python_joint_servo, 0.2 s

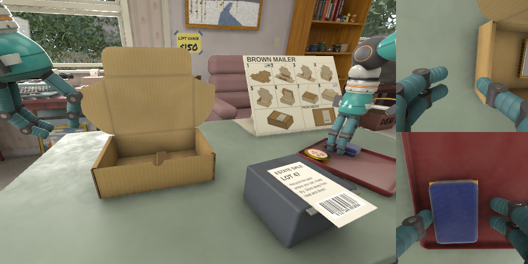R joints 74 82 -74 69 -81 70 72, 505 -531 29, -2 0 -100, -36 93 0, 64, tips 0 -41 145, 12 40 147, -12 40 147. L joints 96 63 -74 100 -92 71 -31, 548 153 139, 17 -17 -97, -2 -99 16, 32, tips 0 25 145, 12 -24 146, -12 -24 147. Torso joints 436. Base. Camera 193 -24 249, 89 -24 -39, -26 -97 0
right.servo_j([1.286, 1.423, -1.290, 1.197, -1.413, 1.218, 1.261])
right.gripper.move(0.064)
right.move_thumb(0.000, -0.041, 0.145)
right.move_index(0.012, 0.040, 0.147)
right.move_middle(-0.012, 0.040, 0.147)
left.servo_j([1.679, 1.100, -1.293, 1.744, -1.608, 1.243, -0.548])
left.gripper.move(0.032)
left.move_thumb(0.000, 0.025, 0.145)
left.move_index(0.012, -0.024, 0.146)
left.move_middle(-0.012, -0.024, 0.147)
torso.move(0.436)
base.move(0.000, 0.000, 0.000)

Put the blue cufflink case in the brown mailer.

right.servo_j([1.280, 1.425, -1.291, 1.216, -1.417, 1.209, 1.276])
right.move_index(0.012, 0.040, 0.146)
right.move_middle(-0.012, 0.040, 0.146)
left.move_thumb(0.000, 0.025, 0.146)
